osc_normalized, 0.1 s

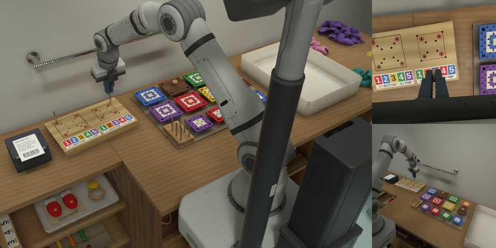R 709 150 168, 19 0 -98, 0 -100 0, 5. Base. Camera -419 578 994, 63 -43 -64, -55 -83 2

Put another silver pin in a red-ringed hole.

[0.093, 0.113, -0.031, 0.000, 0.000, 0.000, 1.00, 0.000, 0.000, 0.000]
